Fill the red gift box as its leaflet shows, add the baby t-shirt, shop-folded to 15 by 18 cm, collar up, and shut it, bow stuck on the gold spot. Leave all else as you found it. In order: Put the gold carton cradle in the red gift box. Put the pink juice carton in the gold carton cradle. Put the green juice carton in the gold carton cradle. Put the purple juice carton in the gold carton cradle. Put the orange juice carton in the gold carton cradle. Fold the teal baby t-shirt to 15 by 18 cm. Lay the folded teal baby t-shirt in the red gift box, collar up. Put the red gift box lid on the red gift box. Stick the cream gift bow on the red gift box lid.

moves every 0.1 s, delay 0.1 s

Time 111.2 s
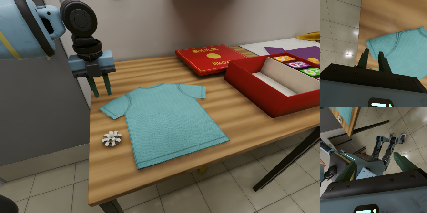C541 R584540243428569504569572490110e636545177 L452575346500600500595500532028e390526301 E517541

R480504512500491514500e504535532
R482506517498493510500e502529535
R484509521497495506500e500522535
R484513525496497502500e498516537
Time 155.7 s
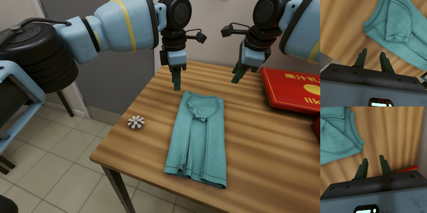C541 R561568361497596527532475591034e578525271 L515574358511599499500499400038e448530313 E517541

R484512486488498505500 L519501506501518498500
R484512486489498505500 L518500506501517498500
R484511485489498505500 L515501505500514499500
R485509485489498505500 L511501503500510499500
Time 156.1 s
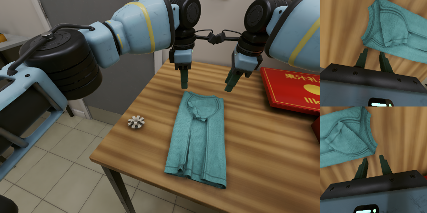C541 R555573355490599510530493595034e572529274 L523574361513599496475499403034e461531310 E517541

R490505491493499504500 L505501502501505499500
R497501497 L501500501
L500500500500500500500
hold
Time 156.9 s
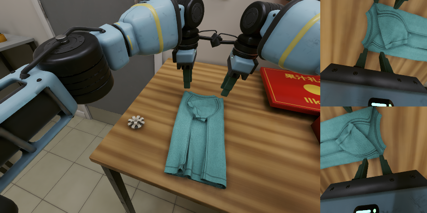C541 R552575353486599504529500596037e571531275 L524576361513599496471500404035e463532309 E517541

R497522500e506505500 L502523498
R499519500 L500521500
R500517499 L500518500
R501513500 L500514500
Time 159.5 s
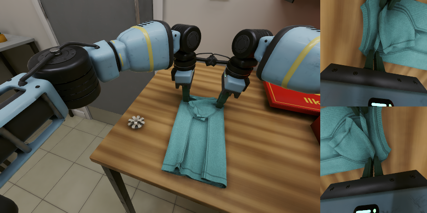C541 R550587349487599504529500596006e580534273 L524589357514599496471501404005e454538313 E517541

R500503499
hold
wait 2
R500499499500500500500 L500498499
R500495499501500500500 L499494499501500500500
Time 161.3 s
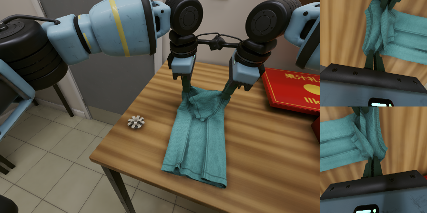C541 R547568338491598520529483594004e594517262 L520570346518598512471517406005e437526313 E517541

R494490481504500499500 L494490480504500499500
R494491480503500499500 L494491480504500499500
R494493480503500499500 L493493480503500499500
R493494479504500499500 L493494479503500499500
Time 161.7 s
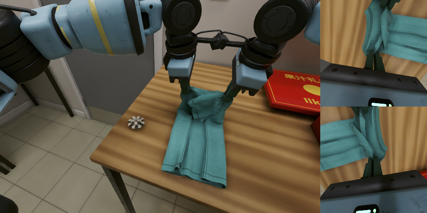C541 R544564329493596526529477593004e599513257 L518566337520596519472524407005e431523312 E517541

R493495478504500499500 L494495478504500499500
R494496479504500498500e506488488 L494497479504500499500
R495499484503500499500 L495499483503501499500e492493497
R496500490 L496499490e493496498
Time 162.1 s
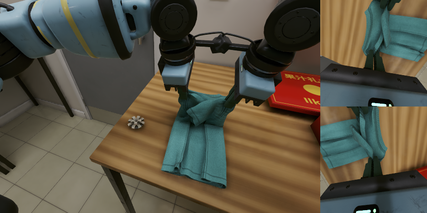C541 R541562320495595532528471591004e602509252 L515564328522595524472530409005e426521311 E517541

R499500496501500500500 L499499495e498498499
R500500499 L500501499
L501501500500500500500
L500500500
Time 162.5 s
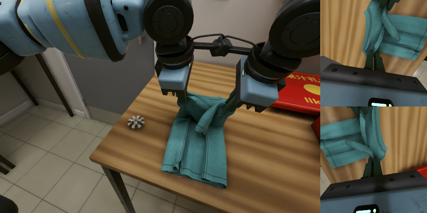C541 R541562318495594533528470591004e603509251 L514563326522594525472531409005e425520311 E517541

hold
hold
hold
hold
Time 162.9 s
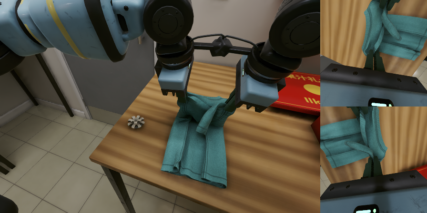C541 R541562318495594533528470591004e603509251 L514563326522594525472531409005e425520311 E517541

hold
hold
hold
hold
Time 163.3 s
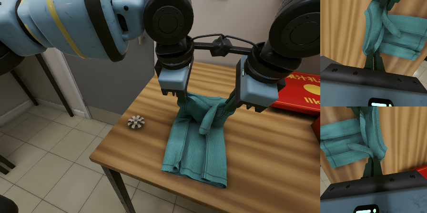C541 R541562318495594533528470591004e603509251 L514563326522594525472531409005e425520311 E517541

hold
hold
hold
hold
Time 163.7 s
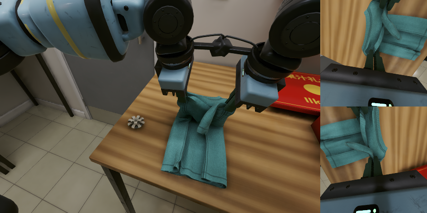C541 R541562318495594533528470591004e603509251 L514563326522594525472531409005e425520311 E517541

hold
hold
hold
hold
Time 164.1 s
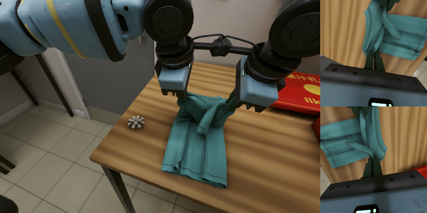C541 R541562318495594533528470591004e603509251 L514563326522594525472531409005e425520311 E517541

hold
hold
R499500496501500499500 L499500497501500500500
R497500492e504505500 L498500492
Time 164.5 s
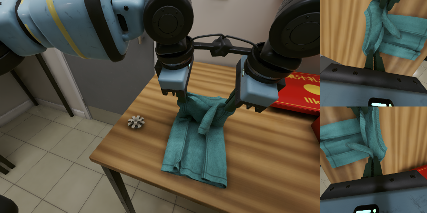C541 R541562318495594533528469591004e603508251 L514563326522594525472531409005e425520311 E517541

R496501487502500499500e507508499 L496501486503500499500
R495502483504500499500 L495502483504500499500
R494502481504500499500 L494503481503500499500
R494503481503500499500 L494503481503499499500
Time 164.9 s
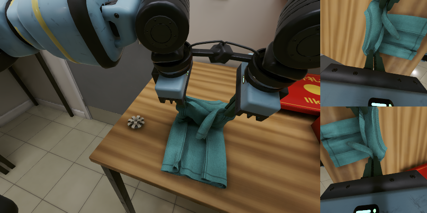C541 R539563312497593537527465590004e605510249 L512564320524593529472535411005e422519310 E517541

R494505482503500499500e505503498 L494505483503499499500
R494506483504500499500e505509501 L495507484504500499500
R495508484504500499500 L495508484504501499500
R495509485503500499500 L495509484503500499500
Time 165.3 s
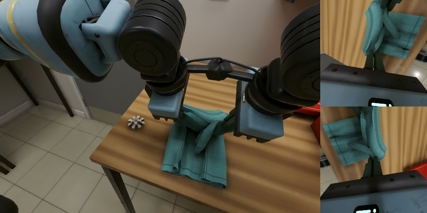C541 R536565304498591542527460587004e607512249 L510567313525590534473541413005e420519310 E517541

R495508485503500499500 L496509485503500499500
R496509486503500499500 L496510487503500499500
R497510488504500499500 L497511488503500499500
R496512489504500499500 L497511488503500499500
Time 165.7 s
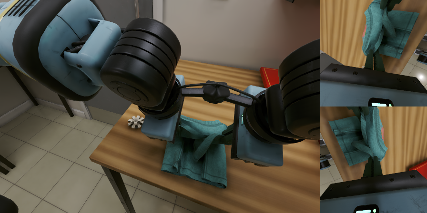C541 R535569299500589546527456586004e608512249 L508570307527589538474545415005e420520310 E517541

R496512490503500499500 L497512489504500499500
R497512491503500499500 L497513491504500499500e504501501
R498513492504500498500 L497513493503500500500e505502501
R498514493504500498500 L498513494503500499500e505503501
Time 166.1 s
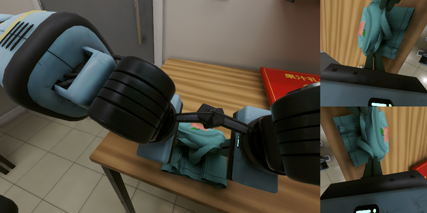C541 R533575294501586551526450583004e606514251 L507576302528585543475550417005e422521311 E517541

R498514495504499499500 L499514495504500499500
R499513496503499499500 L499514496504500499500
R500512497503500499500 L499513498503500499500
R499510499 L500509499502500499500
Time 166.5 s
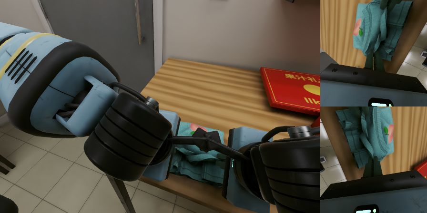C541 R532580292503583556524445580004e605516253 L506582300530583548475555420005e424523312 E517541

R499506500501500500500 L500505500
hold
hold
hold
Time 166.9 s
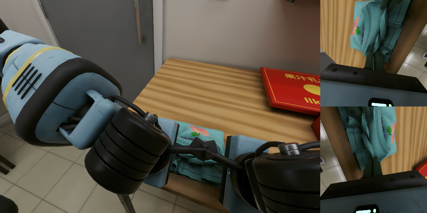C541 R532582292503582557524444579004e605517254 L506584300530582549476556421005e425524312 E517541

hold
L500500500
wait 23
R500500499500500500510 L500500499499500501507
R500499499498500500516 L499500498498500501515
R500499498496500501500 L499499498497500501500
R499499497496500502505 L499499497496500501504
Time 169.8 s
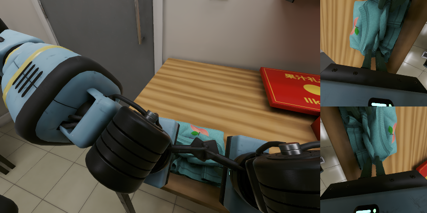C541 R532582291502583555524446580020e605517254 L506584299529583547475554420020e424524312 E517541

R499499496495500502500 L499498497495500501500
R499497497495500501500 L499498497494500501500
R499494497495500502500e501493495 L499495497494500501500
R499491496495500503504e504494493 L499491496494501501504
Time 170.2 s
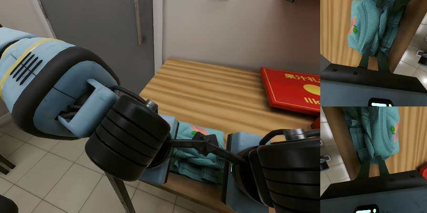C541 R532581290500587549526452584024e606516252 L506583298528587541474548416024e422524312 E517541

R499488496493499504500e507497492 L500487495493501500500
R498487497491498506504 L500486496490501500504
R498486500490499507500 L501486498488502500500
R498486502489499507513 L502486501487502500513
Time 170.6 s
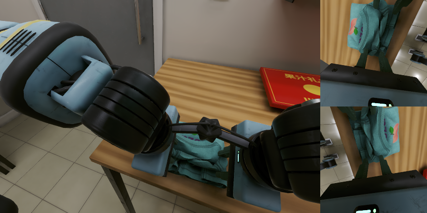C541 R531576288493592539527464589032e610516249 L505577296528592529473536411032e419523311 E517541

R499486505489499508500 L504486503486501500500
R499487507489499508517 L505487505486501500517
R499490508488499508500 L505490506486501500500
R500493508488500507521 L504492507486500500521
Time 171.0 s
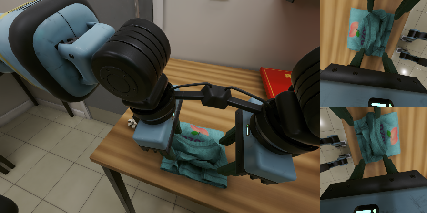C541 R531570291482596523529483594062e612518248 L507571298528596509471517406062e417525311 E517541

R500496507490500507500 L504495506487500500500e500504501
R500498506492500506500 L504497505489500499500
R500499504495500504500e500502501 L503499503494500499500
Re500499500
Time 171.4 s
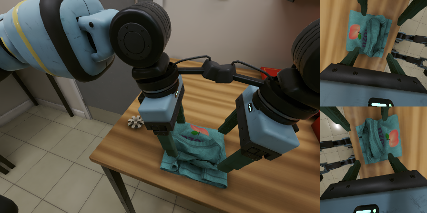C541 R531568293473596510529498596080e612521249 L509569300528596493471501404079e417526311 E517541

hold
hold
hold
R501505500500500498500 L498505501502500502500
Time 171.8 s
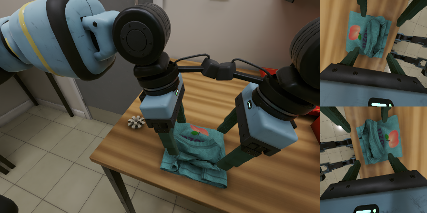C541 R530568294472596508529500596080e612522249 L509570300529595491471500404079e417527312 E517541

R503510501501500495500 L497510503504500504500
R503514501502500493500 L497513503505500505500
R503516500502500493495 L497515502505500505495
R502516499502500493500 L496516501505500505500
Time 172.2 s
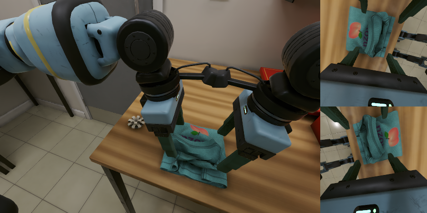C541 R531573294479597510529496596080e610521251 L508574301523597497471504404078e419527312 E517541

R502515498502500493486 L497515500505500504489
R500511497502501494500e494496504 L498512498505499503500
R499508496502501495489e494494503 L498509495504499503490
R499506495502500497500e497496501 L498507495503500502500
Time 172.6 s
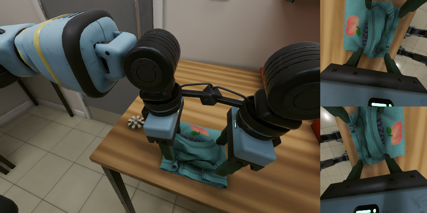C541 R532579293488598513530491595057e608520253 L507580301518598504471509405057e421527312 E517541

R499505495502500499495e499499500 L499505495503500500495
R499506495e500501500 L499506496
R499507497 L499507497501500500497
R499509498 L499509498
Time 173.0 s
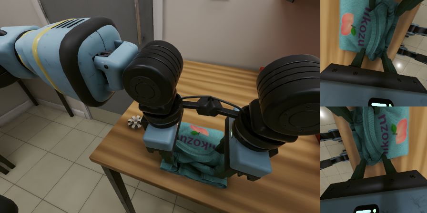C541 R531581291490598515530488595048e608520253 L506582299517598507471512405045e421527313 E517541

R499510499 L500510499
R500509500 L500509500
R500508500500500500497 L500508500
R500507500500500500509 L500506500
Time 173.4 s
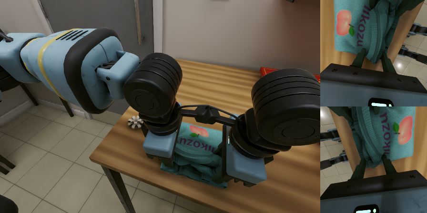C541 R531585291490598515530488595048e608522254 L506586299517598508471512405045e422530313 E517541

R500505500 L500505500
hold
hold
hold
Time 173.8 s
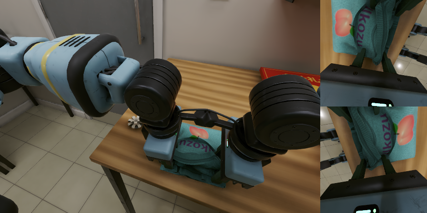C541 R531586291490598515529488595045e608523254 L506588299517598508471513405045e422530313 E517541

hold
hold
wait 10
R501503501501500499496 L500502501501500500497
R501503503502500499490 L501502503501500500492
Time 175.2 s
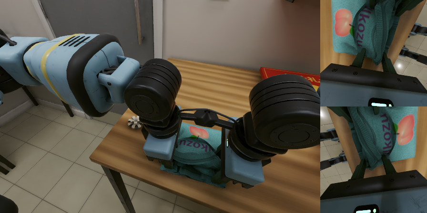C541 R531586291490598515530488595046e608523254 L506588299517598508471513405045e422530313 E517541

R501502503502500499496 L501502503502500500500
R501502503502500499497 L501502503502500500497
R501503503502500499500 L500502503
R501503503502500500495 L500502503501500499496
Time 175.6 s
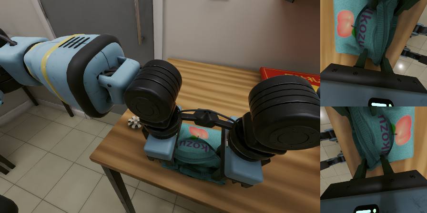C541 R531586292491598518529485594034e607523254 L506588300518598510471515406035e422530313 E517541

R502503503502500500500 L501502504502500499500
R502503503502500499496 L501502503502500500495
R501503503502500499500 L501502503502500500500
R501503503502500499496 L500502504502500500496
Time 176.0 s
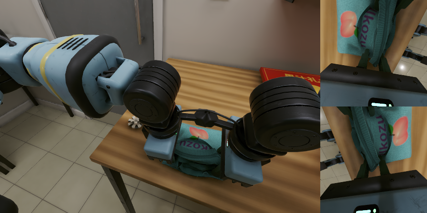C541 R532586293491598520529483594027e608523254 L507588300519597512471517406026e422530313 E517541

R502503504503500499500 L500502504502500500500
R502503504503500499495 L501502503503500500496
R502503503503500499500 L501502503503500499500e501496499
R501503503503500499496 L501502504503500499495
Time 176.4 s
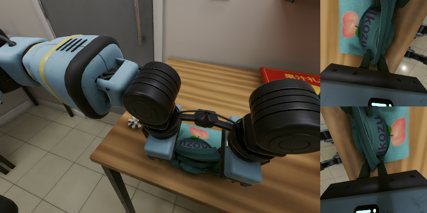C541 R532586294492597524529479593019e608522254 L507588301520597516471521407019e422529313 E517541

R501503504503500498500 L500502504503500499500
R501504504503500498492 L501502503503500499492
R502504503503500499492 L501502503503499500492
R502504501502500499494 L501502502502500500500
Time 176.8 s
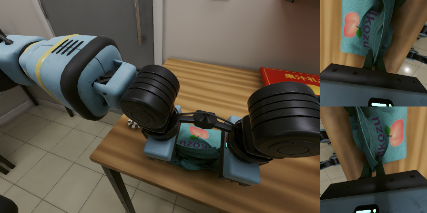C541 R532586295494596528529474592011e608522254 L507588303522596520471526408007e422529313 E517541

R502504501501500499494 L500502502501500500500
R501504501500500500495
R501504501500500500495
R501504501500500500495
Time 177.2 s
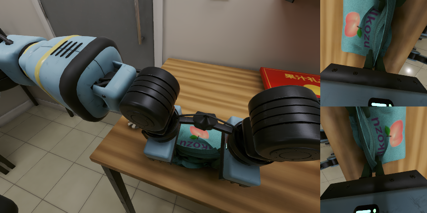C541 R532586295494595530528473592009e608522254 L507588303522595522472527408007e421529313 E517541

hold
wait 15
R501501501 L500499501
R501498501e499495499 L500496501
R502493502 L501492502
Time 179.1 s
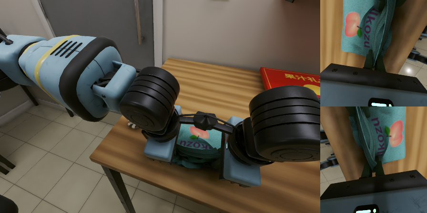C541 R532586295494595530528473592009e608521254 L507587303522595522472527408007e421528313 E517541

R501488502 L501488502
R501484503 L501484503
R501483504 L501482504
R502482506 L501482505
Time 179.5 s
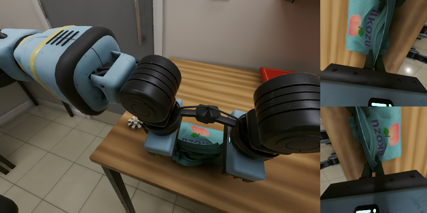C541 R533581296494595530528473592009e607518252 L508582304521595522472527408007e421525312 E517541

R502483507 L502483506
R502487505 L502486505
R501491504 L501491504
R501495502
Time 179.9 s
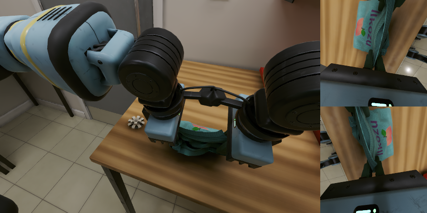C541 R534574298494595530528473592009e607516251 L508575306521595522472527408007e421523311 E517541

L500499501
hold
hold
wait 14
R501493504 L501492504
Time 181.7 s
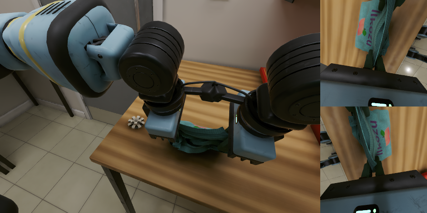C541 R534573299494595530528473592009e607516251 L508575307521595522472527408007e421523311 E517541

R502485508e497492498 L503484508
R503478512e496489497 L504479511e501489497
R505475514 L504476514e502487496
R505473516501500499500 L504473516501500500500
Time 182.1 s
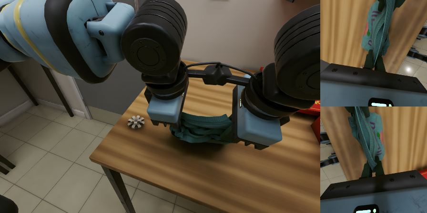C541 R535565303494595530528473592009e606512250 L510566311521595522472527408007e422519310 E517541

R505472518 L505471517502500499500
R505470518 L505470517
R505469517502501500500 L505469516
R505470516 L505470516501500500500
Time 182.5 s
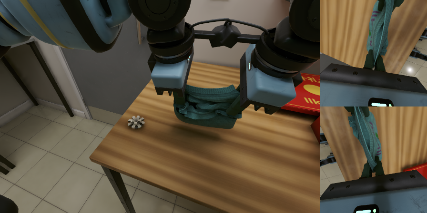C541 R537552311495595531528471591009e603509251 L512553318522595523472529409007e424514309 E517541

R505471515502500499500 L505470515502500499500
R505472515502500499500e493498505 L504471514502500499500e507487495
R504473514 L503473513e506486494
R504476512501500500500 L503476512502500500500
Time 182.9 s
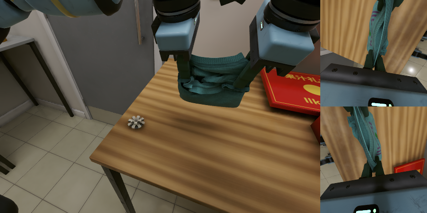C541 R539539317496594533528469591009e600507252 L514541325523594525472531409007e427509307 E517541

R503478509502500499500 L503479509
R502484506502500499500 L502484506502500499500
R501489504 L501489504
hold
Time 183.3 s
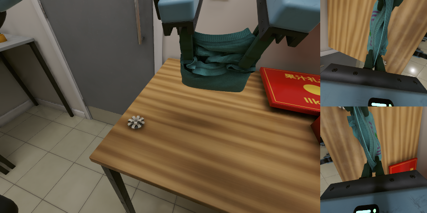C541 R540532320496594535528468590009e597505253 L515533328523593527472533410007e429507306 E517541

R500499501501500500500 L501498501
hold
R501500500
hold
